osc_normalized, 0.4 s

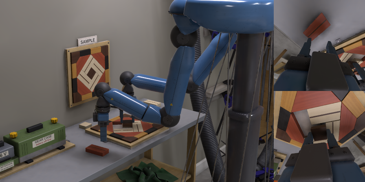R 459 145 65, 0 0 -100, -70 -71 0, 48. L 395 386 73, 1 0 -100, 72 -70 1, 54. Base. Camera -868 1646 852, 61 -73 -30, -76 -64 0

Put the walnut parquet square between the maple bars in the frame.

[0.003, -0.002, -0.022, 0.000, 0.000, 0.000, 0.17, 0.000, 0.000, 0.000, 0.000, 0.000, 0.000, -0.14, 0.000, 0.000, 0.000]
